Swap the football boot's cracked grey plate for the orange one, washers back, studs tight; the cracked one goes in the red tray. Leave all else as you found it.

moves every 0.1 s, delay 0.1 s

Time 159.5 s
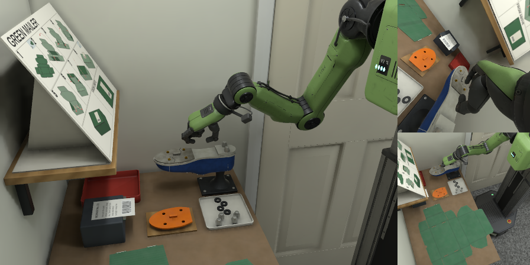C528 R493631482493594533402500481019t517523607i517570608m507544574r490540566e577616503

B543499483
B529500489
B513500496
hold
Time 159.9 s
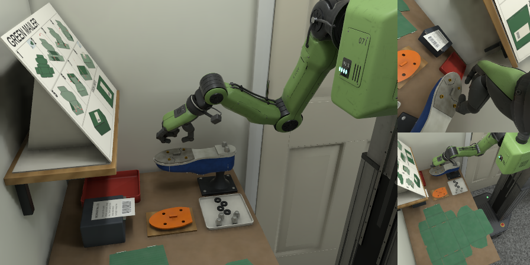C528 R476632484496594534401501486019t517523607i517570608m507544574r490540566e563616501

hold
hold
hold
hold
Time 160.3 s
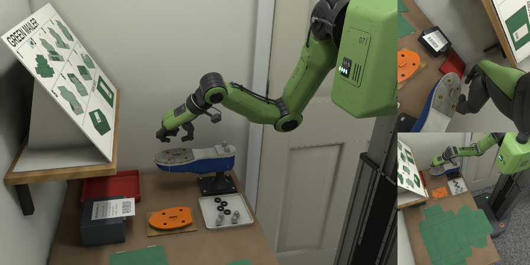C528 R477631484495594534401500486019t517523607i517570608m507544574r490540566e562616501

hold
hold
R501505499500499500500
R501512499
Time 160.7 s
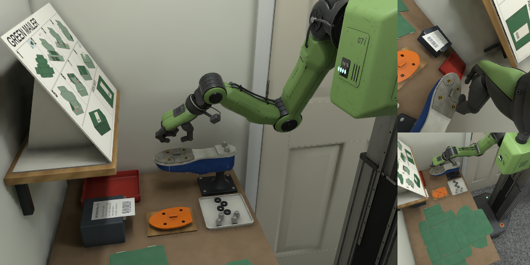C528 R477631484496594534401500486019t517523607i517570608m507544574r490540566e562616501

R501517499499499500500
R501519498498499500500
R502518498499498500500
R501515499
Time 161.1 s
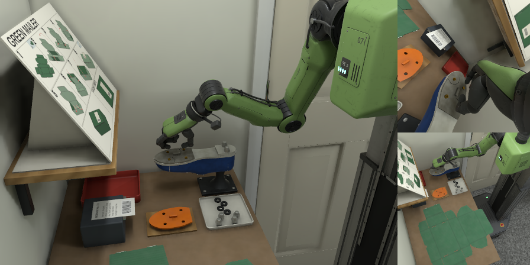C528 R477638483495595532401500485019t517523607i517570608m507544574r490540566e566617500

R500510499500498500500
R500506499
hold
R500501500
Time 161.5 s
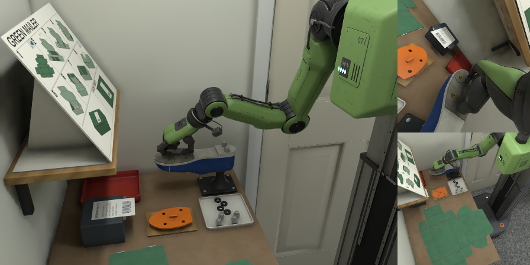C528 R477643483495595532402500482019t517523607i517570608m507544574r490540566e568617500

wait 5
R500499500
hold
hold
hold
Rt501505500i501495500
hold
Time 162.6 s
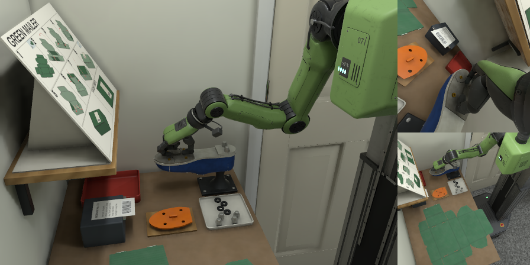C528 R477643483494595532402500482018t517524607i517570608m507544574r490540566e568617500

Ri500495500
Ri500495500
Rt500502500i501495500
Rt499498499i500499499
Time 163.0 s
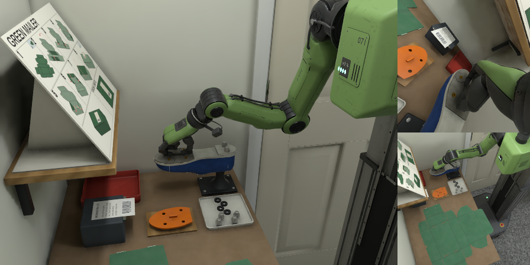C528 R477643483494595532402500482011t518528607i518564608m507544574r490540566e568617500

Rt499501498i500498498m500500498r500500499
Rt500504497i500496497m500500497r500500497
R500499499i501496498m500500497
R500498499t501505499i501494498m500500497r500500497
R500497500t500503499m500500497r500500497
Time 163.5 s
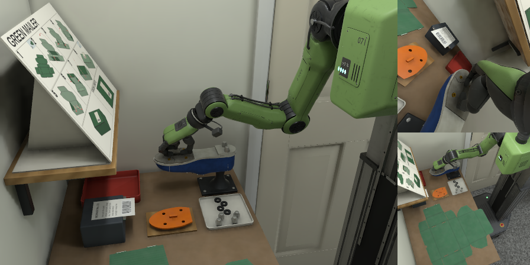C528 R477643483495595532402500482010t517529606i518564607m507544571r490540563e568617500

R500496500500501500500t500501500i501496499m500500497
R500495500t500501499m500500497r500500497
R500494500m500500497r500501498
R498492500500501500500m500500499
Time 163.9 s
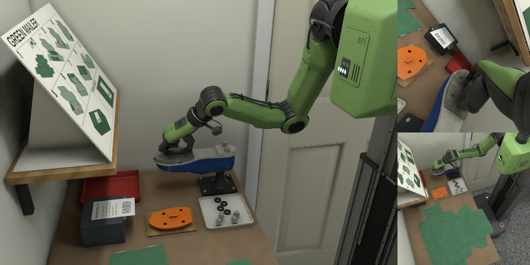C528 R477641483495595532401500483010t518529607i518563608m507544568r490540560e567617500

R495490501500502500500
R483490501500502500500
R467494499
R456497498
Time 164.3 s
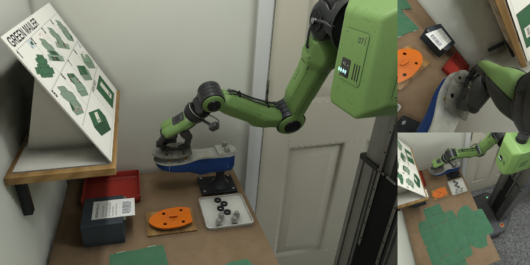C528 R474637483495595532401500485010t518528607i518563608m507544567r490541559e563617499

R451499498
R450501499500499501500t499502498i500496498
R452506499500498501500t499503498i500495498m500500499r500501499
R457516500500498501500t500504498m500501498r500501498
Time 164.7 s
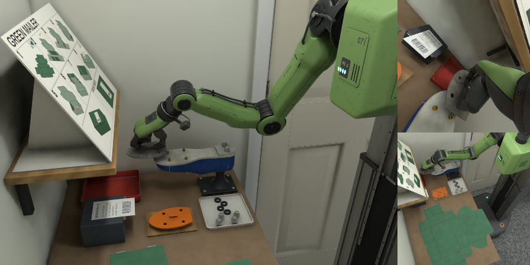C528 R454637482496595532401501485010t518528607i518563608m507544567r490541559e546614491

R464528501500497501500i501494497m500500497
R471538502500497501500t500505498i501493497m500501498r500501498
R475542502500497501500m500500498
R478540501500496501500
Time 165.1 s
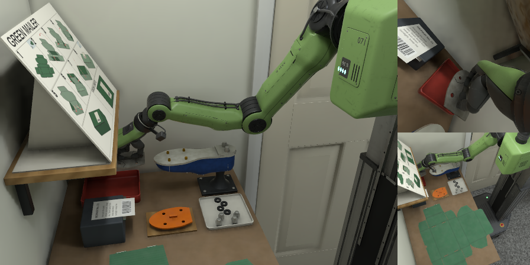C528 R438648482495595532402501481010t518529607i518563608m507545564r490543557e535610486

R482534499500496501500
R486526498500497501500
R491517499
R495510499
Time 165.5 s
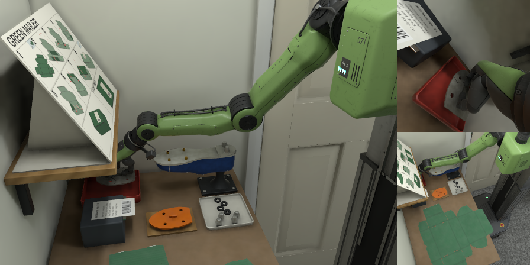C528 R429663482493595531403500476010t518529607i518563608m507545563r490543556e528605481

Rt499504497i501494497
Rt499502498i501496498
Rt499501498m500500502r500499501
Rm500500503r500499502
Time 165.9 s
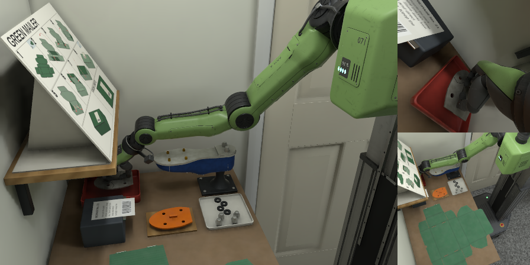C528 R428665482492595531403500476010t518529607i518563608m507545563r490543556e526604480

Rr500499503
Rm500500502
R501504499500499500500
R502511498
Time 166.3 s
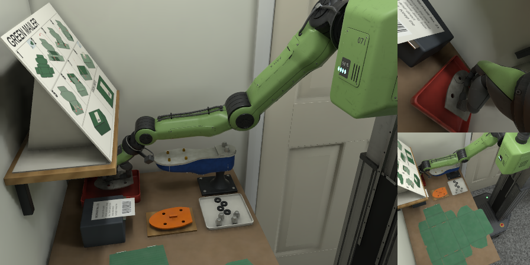C528 R428665482492595531403500476010t517528606i518563608m507545566r490542559e526604480

R502517497500498500500
R500519498
R500517499500499500500
R500512500500499500500
